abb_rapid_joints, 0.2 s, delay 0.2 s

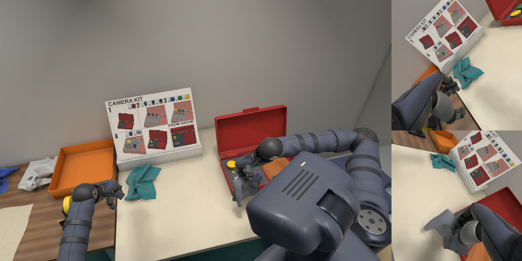R joints 95 51 -89 127 72 -76 57, 451 -133 173, -14 -5 -99, 92 36 -15, 0, tips 17 43 123, 18 59 125, 4 53 127, -13 48 122, -28 50 109. L joints 58 63 -47 91 80 -66 -6, 596 361 154, 2 -1 -100, -89 45 -3, 41, tips 15 -19 124, 21 -74 125, 4 -74 125, -13 -75 122, -28 -77 109. Torso joints 647. Base. Camera -77 249 977, 72 -26 -64, -39 -92 -7
T_ROB_R: MoveAbsJ [95.1,51.3,-88.9,126.8,72.3,-75.7,56.7], vmax, fine, tool0;
T_ROB_R: g_MoveTo 0.0;
T_ROB_R: Set_thumb [17.0,43.4,122.7];
T_ROB_R: Set_index [17.7,59.0,125.3];
T_ROB_R: Set_middle [3.9,52.8,126.9];
T_ROB_R: Set_ring [-12.7,48.0,121.5];
T_ROB_R: Set_little [-27.5,49.6,109.5];
T_ROB_L: MoveAbsJ [58.5,63.0,-46.8,91.0,79.8,-66.1,-6.0], vmax, fine, tool0;
T_ROB_L: g_MoveTo 40.5;
T_ROB_L: Set_thumb [14.7,-18.8,124.2];
T_ROB_L: Set_index [20.9,-74.2,125.2];
T_ROB_L: Set_middle [4.0,-74.4,125.2];
T_ROB_L: Set_ring [-12.6,-75.2,122.0];
T_ROB_L: Set_little [-27.5,-76.6,109.0];
Set_torso [647.0];
Set_base [0.0,0.0,0.0];

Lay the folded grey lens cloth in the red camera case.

T_ROB_R: MoveAbsJ [95.3,60.4,-89.1,130.4,74.2,-79.0,59.7], vmax, fine, tool0;
T_ROB_R: Set_thumb [19.7,72.3,107.1];
T_ROB_R: Set_index [19.5,39.3,117.2];
T_ROB_R: Set_middle [4.9,39.7,119.9];
T_ROB_R: Set_ring [-12.7,48.3,121.5];
T_ROB_L: MoveAbsJ [58.4,63.0,-46.8,91.1,79.7,-66.0,-6.0], vmax, fine, tool0;
T_ROB_L: g_MoveTo 40.8;
T_ROB_L: Set_thumb [14.8,-18.9,124.2];
T_ROB_L: Set_middle [4.1,-74.4,125.3];
T_ROB_L: Set_ring [-12.6,-75.3,122.0];
T_ROB_L: Set_little [-27.5,-76.7,108.9];
Set_torso [648.0];
Set_base [-0.1,0.0,0.0];
